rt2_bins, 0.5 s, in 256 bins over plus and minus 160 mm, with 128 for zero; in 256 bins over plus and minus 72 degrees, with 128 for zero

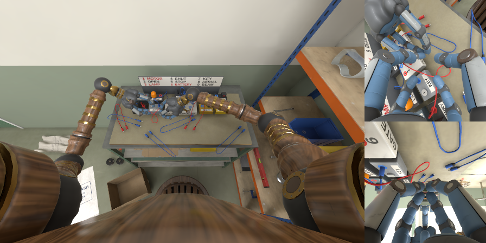R 610 139 147, 0 71 -71, -70 51 50, 12, tips 0 -16 179, 15 0 179, 0 16 179, -16 0 179. L 612 221 216, 0 -70 -71, -100 0 0, 58, tips 0 39 179, 39 0 179, 0 -38 179, -39 0 179. Base. Head 0 60. Camera 104 1 919, 50 0 -87, 0 -100 0

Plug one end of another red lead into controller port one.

0 119 97 119 109 153 93 211 128 121 128 135 128 128 128 135 128 121 128 128 128 128 128 128 128 128 180 128 128 128 128 128 128 128 128 128 128 128 128 128 128 128 128 128
